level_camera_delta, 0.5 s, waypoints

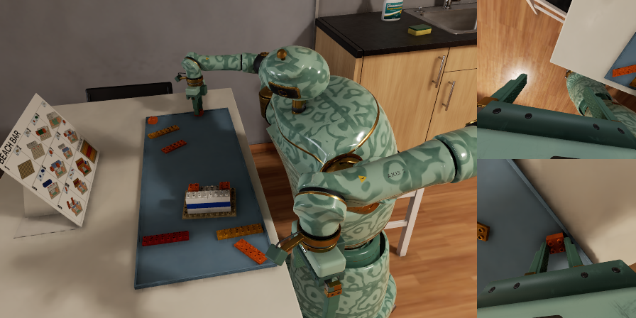R -208 761 1504, 1 100 0, 27 0 96, 30. L 109 598 458, 0 100 0, -29 0 96, 110. Base. Camera 792, -3 56 83, 100 5 0

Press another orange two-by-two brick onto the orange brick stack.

R507467470500498500470 L500500500 B500500500
